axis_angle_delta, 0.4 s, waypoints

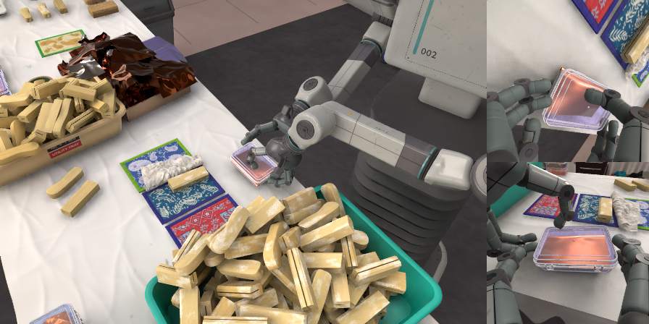R 328 -346 853, 91 -10 -41, -8 -99 7, 120, tips 0 -68 145, 12 67 147, -12 72 145. L 381 -316 837, 17 -45 -87, 24 -84 48, 39, tips 0 29 130, 12 -28 131, -12 -27 131. Camera 986 81 1641, -55 -42 -72, -61 79 1

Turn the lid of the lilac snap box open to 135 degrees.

right position: 0.1 0.4 -0.9; rotation: -0.09 0.12 0.99 0.4; gripper: 10.5; thumb: 0.0 -0.1 0.1; index: 0.0 0.0 0.0; middle: 0.0 -2.0 0.4
left position: -0.1 0.0 -0.3; rotation: -0.51 -0.18 0.84 0.2; gripper: 4.1; thumb: 0.0 0.1 0.0; index: 0.0 0.0 0.0; middle: 0.0 -0.4 0.2
